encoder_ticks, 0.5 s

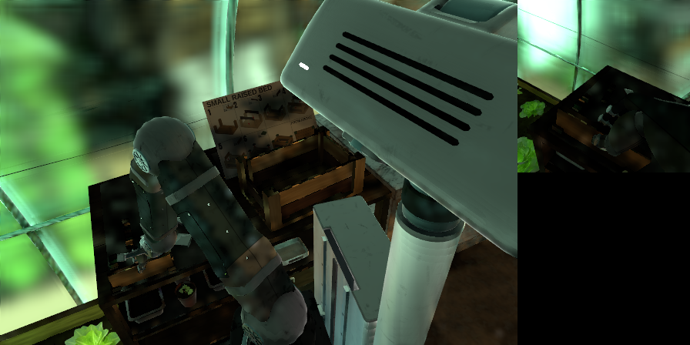R joints 54 31 129 -22 32, 381 -386 60, 35 7 -94, 19 -98 -1, 7, tips 15 36 124, 24 58 126, 6 58 125. Torso joints 679. Base. Camera 101 372 908, -9 -78 -62, -98 19 -10
2660,2405,3517,1801,2417,7,15,36,124,24,58,126,6,58,125,679,0,0,2048

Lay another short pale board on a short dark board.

2665,2284,3507,1934,2412,0,17,52,118,22,48,122,5,51,122,679,0,0,2048
